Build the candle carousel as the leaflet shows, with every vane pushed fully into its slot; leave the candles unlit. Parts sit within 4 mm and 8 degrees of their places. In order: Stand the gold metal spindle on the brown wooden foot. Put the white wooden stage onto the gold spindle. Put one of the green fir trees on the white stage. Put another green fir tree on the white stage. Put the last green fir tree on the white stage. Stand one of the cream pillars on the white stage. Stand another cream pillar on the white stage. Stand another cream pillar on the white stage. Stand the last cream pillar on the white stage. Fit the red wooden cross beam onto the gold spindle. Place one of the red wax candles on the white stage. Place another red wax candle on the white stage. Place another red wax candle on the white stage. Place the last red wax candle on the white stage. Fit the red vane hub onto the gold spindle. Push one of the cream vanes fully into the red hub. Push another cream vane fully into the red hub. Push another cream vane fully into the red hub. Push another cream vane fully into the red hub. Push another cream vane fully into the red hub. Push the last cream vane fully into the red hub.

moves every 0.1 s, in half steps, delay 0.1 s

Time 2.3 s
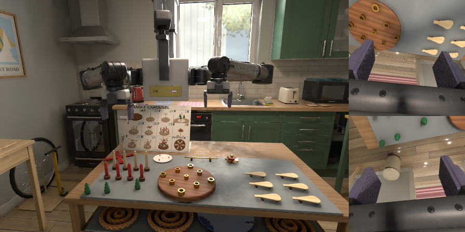C513 R442547440500600500599500488094e393512505 L546542473500600500599500488094e614509518

hold
R500496500 L500496500
R500486500e500486500 L500486500e500486500
R500472500e500472500 L500472500e500472500
R500460500e500462500 L500460500e500462500
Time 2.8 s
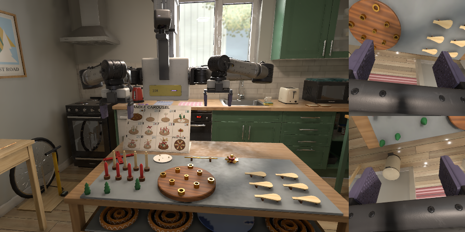C513 R442545441500600500599500488094e393511505 L546540473500600500599500488094e613508518

R500452500e500456500 L500452500e500458500
R500452500e501456499 L500452500e500456500
R500456500e500458500 L500456500e500456500
R500458500e500456500 L500456500e500456500
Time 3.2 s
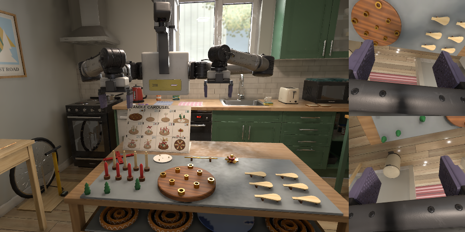C513 R442534440500600500599500488094e393501505 L546530473500600500599500488094e613498518

R500458500e500456500 L500458500e500456500
R500456500e500456500 L500456500e500456500
R500456500e500456500 L500456500e500456500
R500456500e500456500 L500456500e500456500
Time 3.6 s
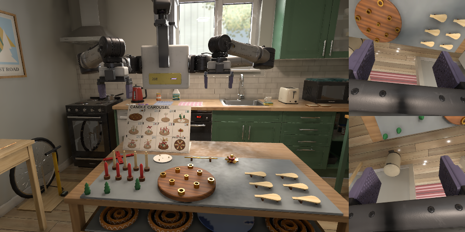C513 R442525441500600500599500488094e393491505 L546520473500600500599500488094e613489518

R500456500e500456500 L500456500e500456500
R500458500e500458500 L500458500e500458500
R500460500e500460500 L500462500e500460500
R500468500e500464500 L500468500e500462500
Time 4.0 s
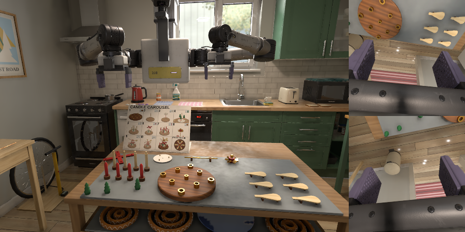C513 R442515441500600500599500488094e393482505 L546510473500600500599500488094e613479518

R500480500e500472500 L500478500e500470500
R500492500
L500500500
hold
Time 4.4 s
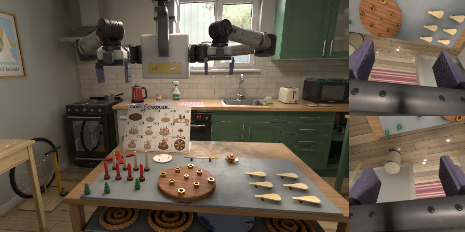C513 R442511440500600500599500488094e393476505 L546507473500600500599500488094e614473518

hold
hold
B501500501
B505500509
B511500524
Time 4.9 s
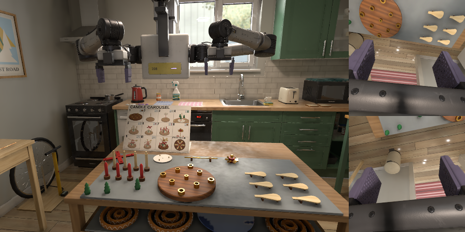C513 R442511440500600500599500488094e393476505 L546507473500600500599500488094e614473518

B519500540
B526499552
B531498561
B533497567
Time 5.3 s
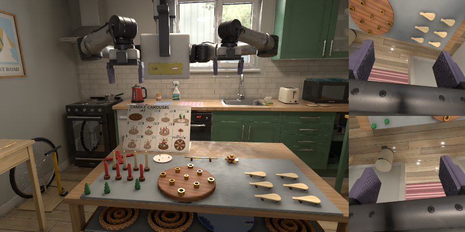C513 R459511429500600500600500499094e403476488 L559507473500600500600500499094e620473525

B534495570
B533493568
B529492562
B524492552
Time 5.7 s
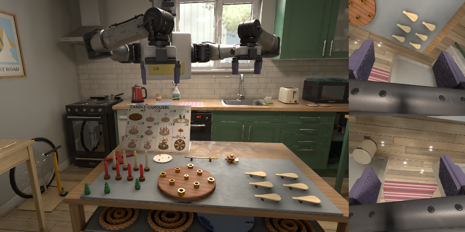C513 R491511412500600500598500520094e424476458 L579507476500600500598500520094e629473540

B518493540
B512495526
B505498511
hold
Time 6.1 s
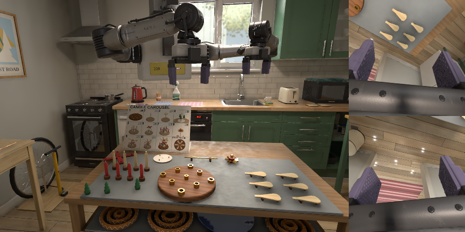C513 R510511405500600500595500533094e439476442 L590507480500600500595500533094e631473550

hold
hold
hold
hold
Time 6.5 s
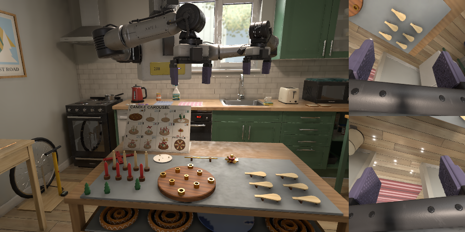C513 R511511405500600500594500533094e439476442 L590507481500600500594500533094e631473550

R504514516500494497460
R509530534499488496460
R515550556499480493460
R519568575498474490460
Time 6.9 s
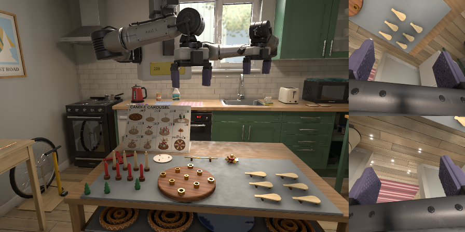C513 R512514409502600500593499537090e437478442 L590507480500600500594500533094e631473550

R524578587497474489460
R524580593497474489461
R522582595497472489500e489548506
R522582595496472490500
